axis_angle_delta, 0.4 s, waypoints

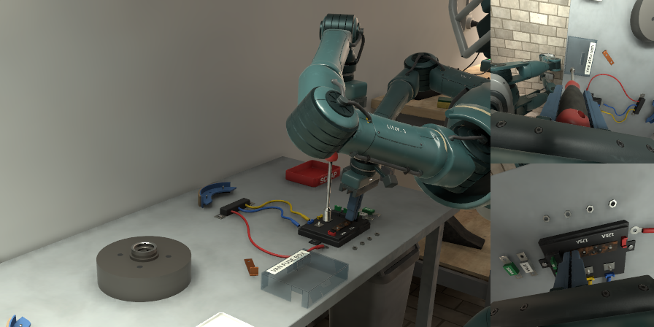R 375 -31 47, 17 -1 -99, 3 100 0, 2. L 291 244 311, 0 0 -100, 99 -12 0, 34. Base. Camera -286 1294 652, 57 -76 -31, -80 -60 2

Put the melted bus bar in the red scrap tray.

right position: 0.7 -0.7 4.2; rotation: 0.46 -0.87 -0.16 0.1; gripper: 0.0
left position: 0.0 0.0 0.1; gripper: 0.0
base: 0.0 -0.1 0.0
